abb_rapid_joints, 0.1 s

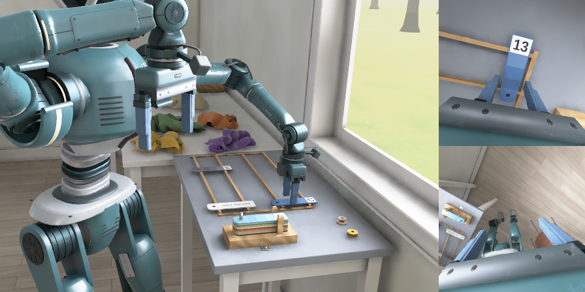R joints 130 45 -100 109 -58 98 -116, 376 -179 412, 0 0 -100, 0 -100 0, 110. L joints 42 82 -71 98 -101 62 62, 354 473 32, 0 0 -100, 70 -71 0, 52. Torso joints 467. Base. Camera 869 -810 668, -49 81 -33, 85 53 3
T_ROB_R: MoveAbsJ [129.8,45.5,-100.5,109.4,-57.9,98.1,-116.3], vmax, fine, tool0;
T_ROB_R: g_MoveTo 110.0;
T_ROB_L: MoveAbsJ [42.2,82.4,-71.3,98.1,-100.6,62.3,61.7], vmax, fine, tool0;
T_ROB_L: g_MoveTo 52.0;
Set_torso [466.6];
Set_base [0.0,0.0,0.0];

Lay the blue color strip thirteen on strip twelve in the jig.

T_ROB_L: MoveAbsJ [41.9,82.1,-71.4,97.8,-100.8,61.9,61.8], vmax, fine, tool0;
Set_base [-0.1,0.0,0.0];
